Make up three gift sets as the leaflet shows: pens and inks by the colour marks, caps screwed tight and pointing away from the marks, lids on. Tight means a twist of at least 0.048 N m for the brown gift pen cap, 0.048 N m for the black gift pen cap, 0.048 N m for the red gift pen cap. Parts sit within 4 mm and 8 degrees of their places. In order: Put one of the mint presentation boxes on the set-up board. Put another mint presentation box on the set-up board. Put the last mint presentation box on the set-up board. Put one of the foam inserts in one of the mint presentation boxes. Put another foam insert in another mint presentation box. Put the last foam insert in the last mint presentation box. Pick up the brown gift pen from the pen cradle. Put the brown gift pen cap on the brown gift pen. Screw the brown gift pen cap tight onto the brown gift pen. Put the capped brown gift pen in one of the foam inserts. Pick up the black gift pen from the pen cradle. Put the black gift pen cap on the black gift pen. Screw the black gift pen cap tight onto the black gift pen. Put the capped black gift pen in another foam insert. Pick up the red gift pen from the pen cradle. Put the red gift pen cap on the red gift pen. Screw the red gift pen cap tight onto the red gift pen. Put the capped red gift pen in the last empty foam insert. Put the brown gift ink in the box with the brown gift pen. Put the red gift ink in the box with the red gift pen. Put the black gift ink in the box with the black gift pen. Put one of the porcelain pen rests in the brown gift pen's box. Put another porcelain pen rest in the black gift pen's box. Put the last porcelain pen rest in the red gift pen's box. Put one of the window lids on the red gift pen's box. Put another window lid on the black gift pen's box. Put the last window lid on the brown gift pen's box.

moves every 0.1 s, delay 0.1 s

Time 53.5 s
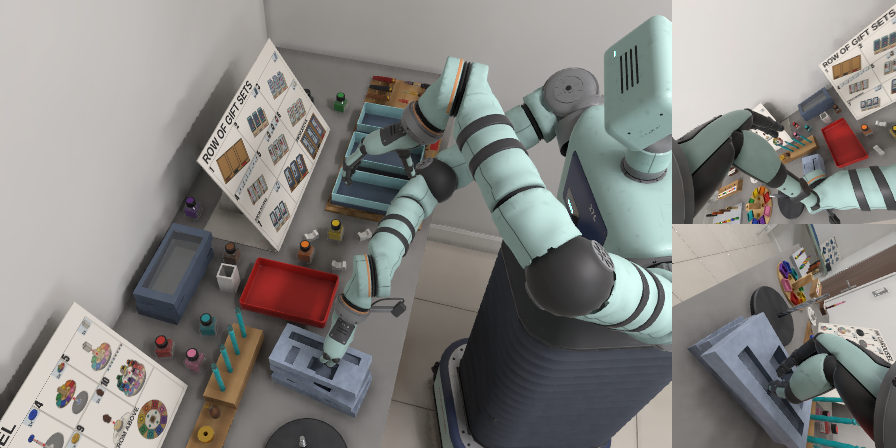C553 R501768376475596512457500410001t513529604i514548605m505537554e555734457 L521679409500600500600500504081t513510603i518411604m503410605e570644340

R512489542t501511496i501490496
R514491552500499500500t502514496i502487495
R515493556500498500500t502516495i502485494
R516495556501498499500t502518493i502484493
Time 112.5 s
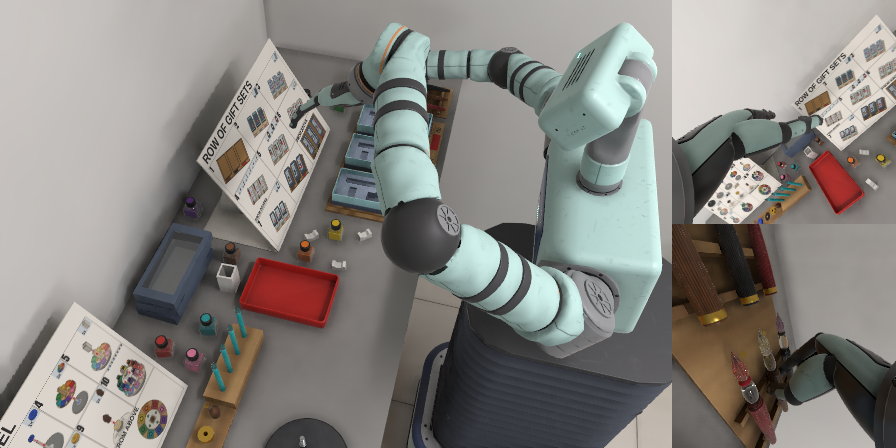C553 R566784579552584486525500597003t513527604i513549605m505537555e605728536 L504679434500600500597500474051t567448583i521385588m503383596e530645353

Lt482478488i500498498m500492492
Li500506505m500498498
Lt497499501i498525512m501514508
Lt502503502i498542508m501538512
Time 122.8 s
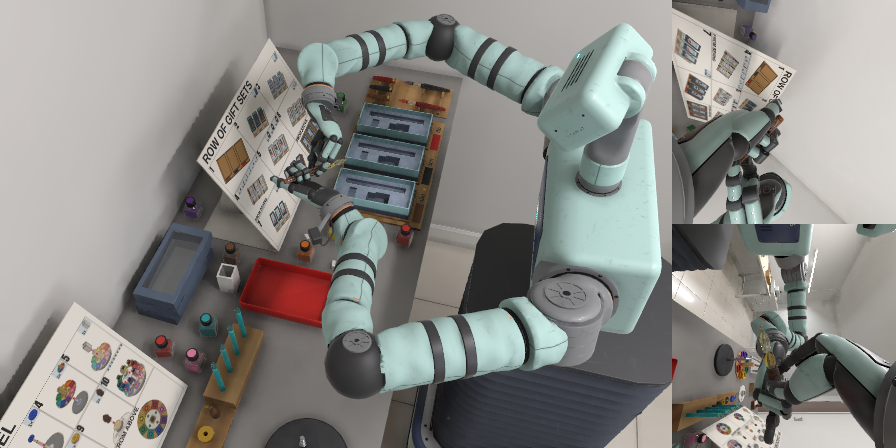C553 R494708439461570440557467424003t515528604i515549606m505538552e559692516 L484699439462423551549436441000t545416566i519460549m504462547e512694336

Rt503514495i500484494 Li501499497m500498497
hold
Rt502510497i501488496
Rt501503499i502496499
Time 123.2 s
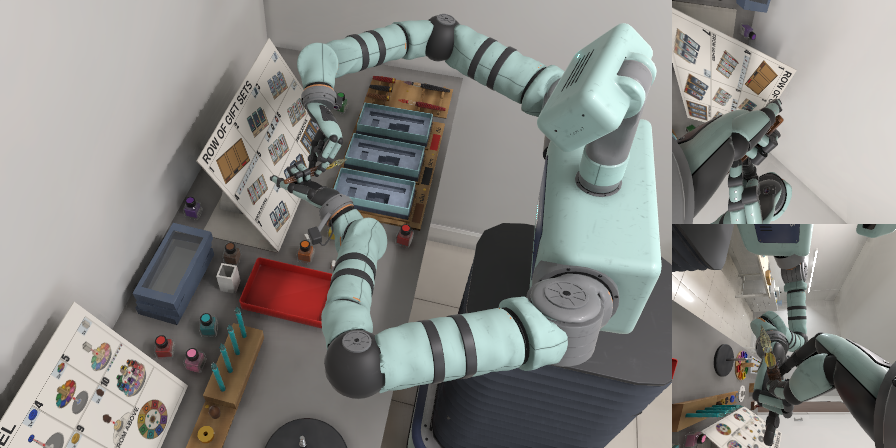C553 R494708439461570440557467424003t515528604i513550606m505538552e559692516 L484699439463423551549437441000t545416565i520461547m504462545e512694336

Rt500499500i501500500
Rt500499500i501501500
Rt500498500i501501500
Rt500498500i501502500
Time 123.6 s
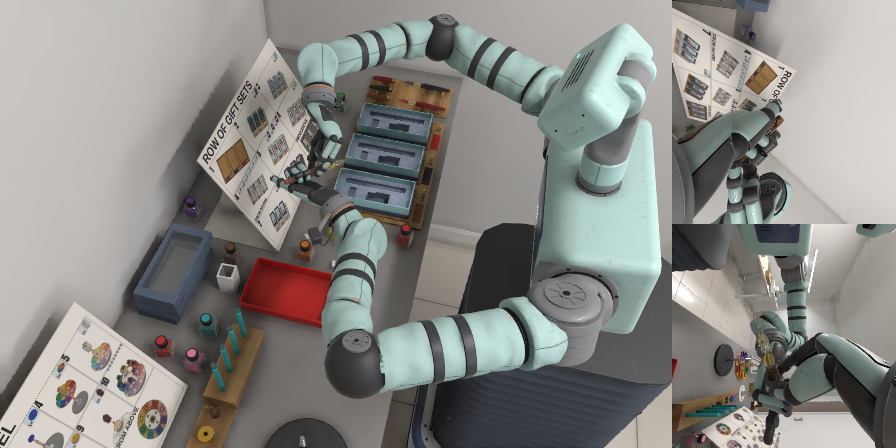C553 R494708439461570440557467424006t515526604i514552606m505538552e559692516 L484699439463423551549437440000t545416565i520461547m504462545e512695336

Rt500494500i501507499m500500502
Rt499494500i499509498m500499505
Rt498496500i498506499m500498506
Ri498502500m500499506
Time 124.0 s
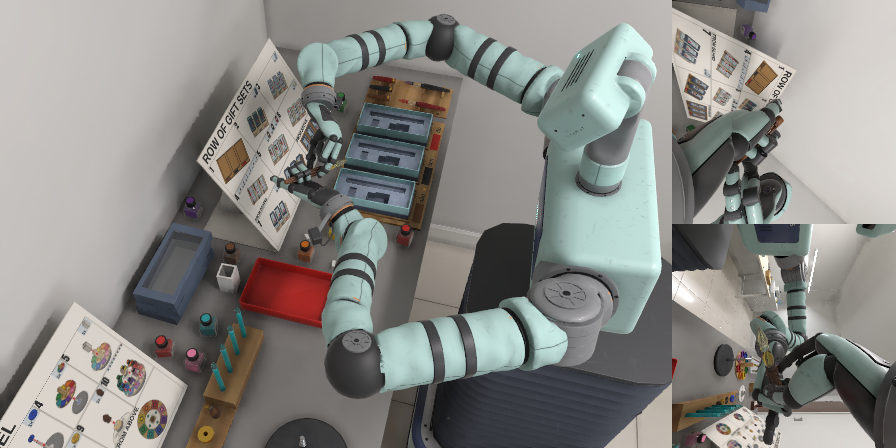C553 R494708439461570440557467424014t514521604i515558605m505538556e559692516 L484699439463423551549437440000t545416565i520461547m504462545e512695336

Rm500500505
Le501516497
Le503534493
Rm500500501 Le505541493
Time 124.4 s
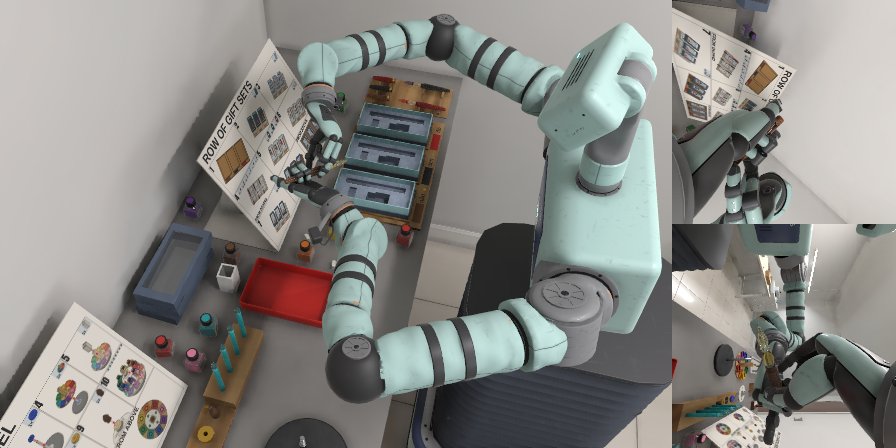C553 R494708439461570440557467424015t513520604i513559605m505537561e559692516 L484699440462423551549436441000t545416565i520461547m504462545e513697335

Le507544495
Le509545498
Le510543501
R502497501 L502499498500500502500e509531499
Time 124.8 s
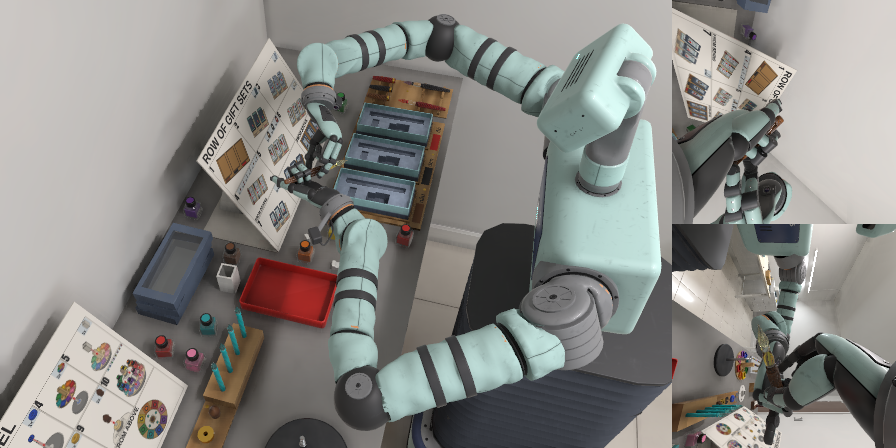C553 R494708439461570440557467424015t513520604i513559605m505537562e559692516 L484699439462423551549436441000t545416565i520461547m504462545e515715332

R504494503 L502501494498501504500e507515494
R506490507 L502503489496503509500e507505485
R508487510 L502505483494505514500e510503478
R508487509 L502507479491506516500e513505473
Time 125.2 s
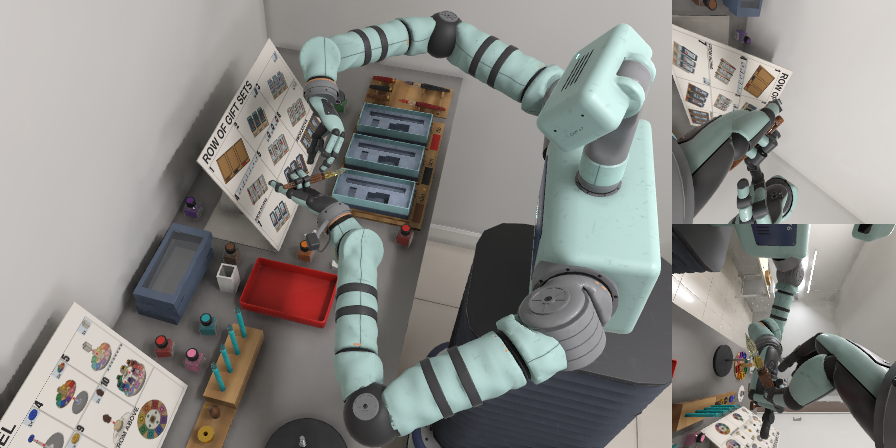C553 R496706442461570440556467424015t513520604i513559605m505537562e561691517 L484700436471422556554439442000t545416565i520461547m504462545e519723329

R507490507 L502508477489507518500e516508473
R504494504 L502510477489506518500e518512476
R502496501 L502510478488506518500
L504508480487506518500
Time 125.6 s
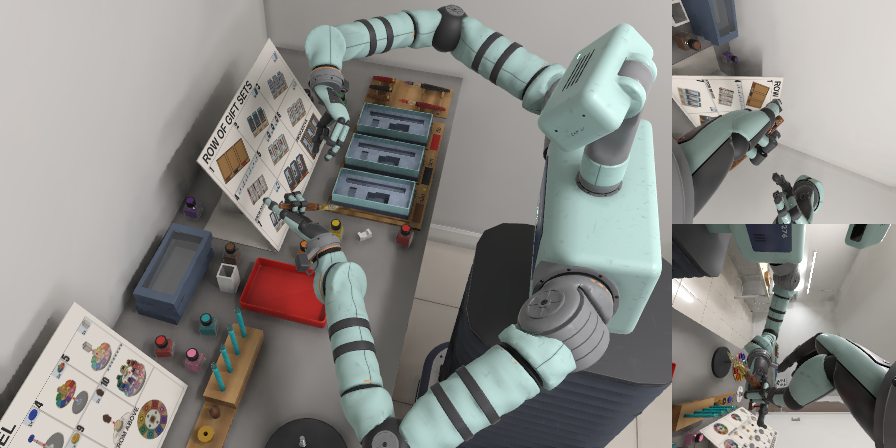C553 R498702444461570440557467424015t513520604i513559605m505537562e563689520 L486705427498428570564445446000t545416565i520461547m504462545e525725317

L502510479486504518500
L501511476486503517500
L503510476486503516500
L505508479485504516500
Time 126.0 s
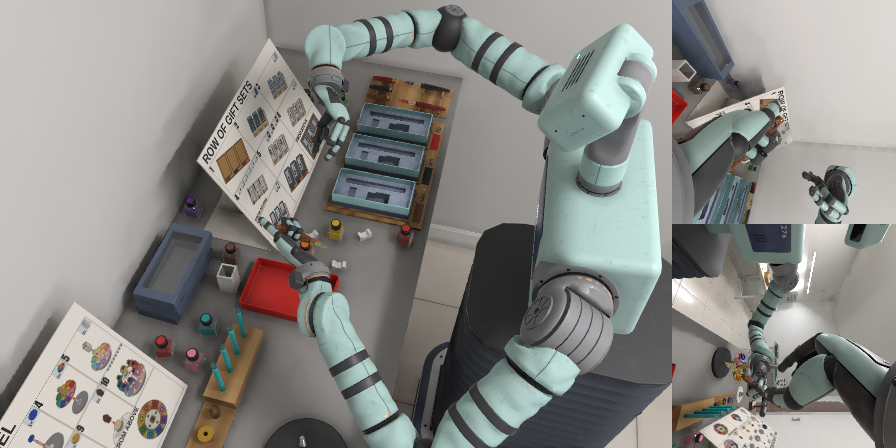C553 R498702444461570440557467424015t513520604i513559605m505537562e563689520 L486711417518447583574452453000t545416566i520461547m504462545e539746316

L504508480484504516500
L504507480483503516500
L504508480483502515500
L504509480483501513500
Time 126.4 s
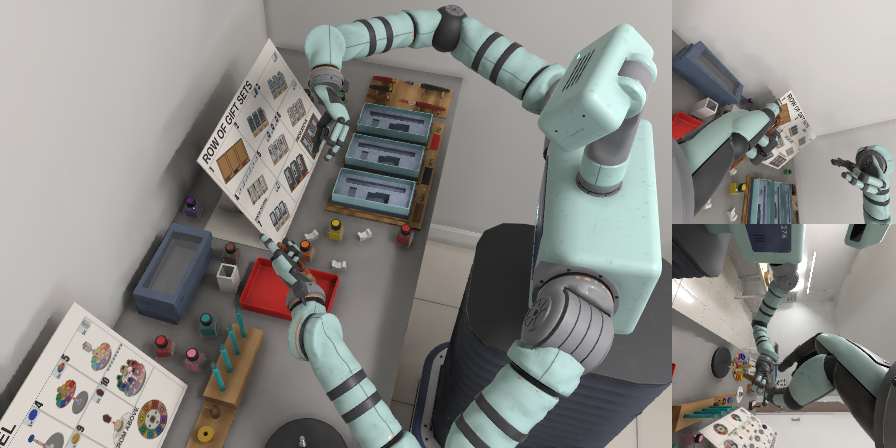C553 R498702444461570440557467424015t513520604i513559605m505537562e563689520 L488718407532479592584461462000t545416566i520461547m504462545e543741307

L504508481482501513500e502483484
L504508481481501513500
L504509481481501512500
L505509482480500511500
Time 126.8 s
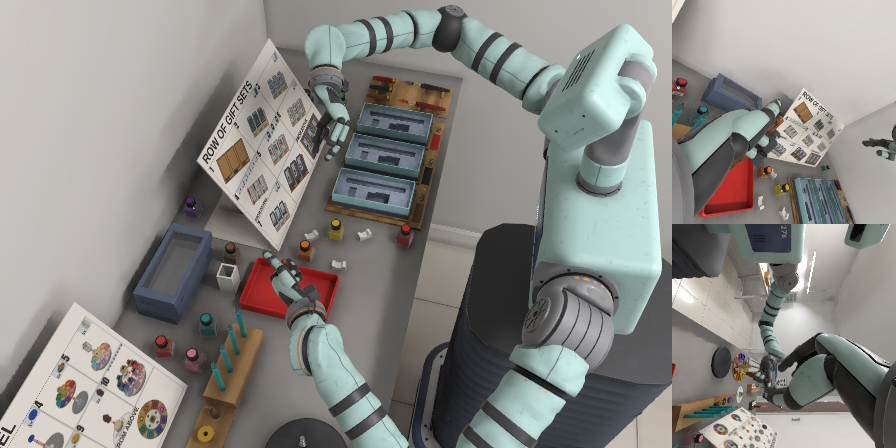C553 R498702444461570440557467424015t513520604i513559605m505537562e563689520 L489723398534512593590468471000t545416566i520461547m504462545e545732298

L505509482480499511500
L505509482480499510500
L505509482480499509500
L504510483479498508500
